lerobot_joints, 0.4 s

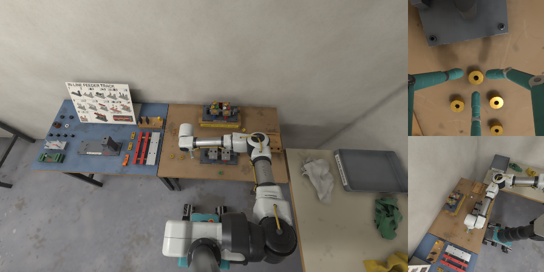R joints 71 8 -103 92 70 -76 -52, 491 117 37, 0 0 -100, -77 63 0, 40, tips 0 -30 199, 21 12 199, -21 12 199. Torso joints 487. Base. Camera 41 0 1173, 45 3 -89, 5 -100 0
{"j1.pos": 71.0, "j2.pos": 7.7, "j3.pos": -102.6, "j4.pos": 91.8, "j5.pos": 69.7, "j6.pos": -76.2, "j7.pos": -52.0, "grip.pos": 23, "thumb_x.pos": 0.0, "thumb_y.pos": -29.9, "thumb_z.pos": 199.4, "index_x.pos": 21.3, "index_y.pos": 12.2, "index_z.pos": 199.3, "middle_x.pos": -21.0, "middle_y.pos": 11.9, "middle_z.pos": 199.3, "t1.pos": 487.3, "forward.pos": 0.0, "left.pos": 0.0, "turn_left.pos": 0.0}

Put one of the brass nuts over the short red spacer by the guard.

{"j1.pos": 71.0, "j2.pos": 7.8, "j3.pos": -102.6, "j4.pos": 91.9, "j5.pos": 69.7, "j6.pos": -76.2, "j7.pos": -52.0, "grip.pos": 19, "thumb_x.pos": 0.0, "thumb_y.pos": -24.9, "thumb_z.pos": 199.3, "index_x.pos": 21.9, "index_y.pos": 12.4, "index_z.pos": 199.8, "middle_x.pos": -22.3, "middle_y.pos": 12.8, "middle_z.pos": 199.8, "t1.pos": 487.3, "forward.pos": 0.0, "left.pos": -0.1, "turn_left.pos": 0.0}
